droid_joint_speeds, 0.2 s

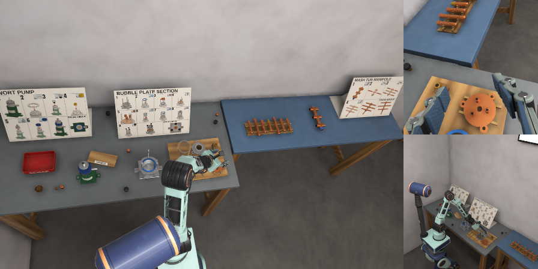R joints -7 23 -37 134 49 -18 165, 436 -329 174, 36 -64 -68, -87 -50 1, 71. Torso joints 354. Base. Camera -142 161 1598, 44 -25 -86, -20 -96 18

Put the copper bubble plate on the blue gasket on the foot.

[1.23, 0.47, 1.37, 0.02, -0.47, -0.75, 0.50, 0.49, 0.002, 0.000, 0.000, 0.00]
